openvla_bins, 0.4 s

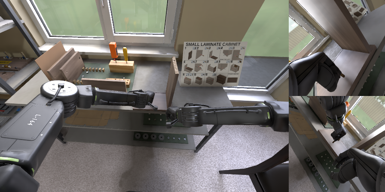R 131 123 618, 0 68 73, -23 -71 66, 18, tips 12 24 104, 20 54 105, 5 55 105, -8 34 55, -18 33 50. L 41 37 740, 8 53 84, -40 79 -46, 0, tips 18 -37 68, 14 -41 105, 5 -36 62, -9 -34 56, -19 -33 50. Base. Head 4 47. Camera 1350, 0 -68 -73

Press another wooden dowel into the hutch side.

128 128 128 128 128 128 56 128 128 128 128 128 128 128 128 128 128 128 128 128 128 128 128 117 117 128 128 128 0 128 128 128 128 128 128 128 128 128 128 128 128 128 128 128 128 128 128 128 128
